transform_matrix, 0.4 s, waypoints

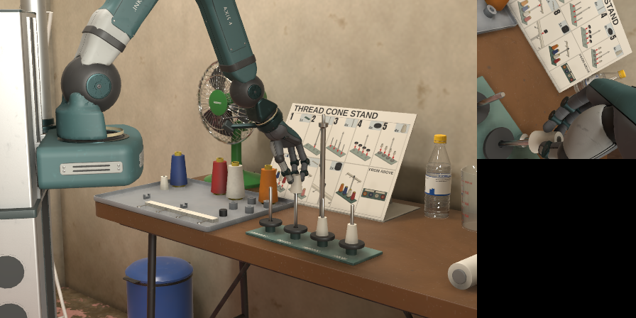R 502 131 894, 17 -25 -95, 77 63 -2, 12, tips 15 33 124, 23 58 125, 6 62 125. Base. Camera 114 -1384 1233, 17 97 -19, 99 -17 0
matrix: -0.607 0.775 0.174 0.502 0.735 0.632 -0.246 0.131 -0.301 -0.021 -0.954 0.894; gripper: 0.012; thumb: 0.015 0.033 0.124; index: 0.023 0.058 0.125; middle: 0.006 0.062 0.125
base: 0.000 0.000 0.000

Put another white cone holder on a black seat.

matrix: -0.607 0.775 0.175 0.502 0.735 0.631 -0.246 0.131 -0.301 -0.021 -0.953 0.886; gripper: 0.001; thumb: 0.015 0.041 0.121; index: 0.023 0.055 0.124; middle: 0.006 0.056 0.123
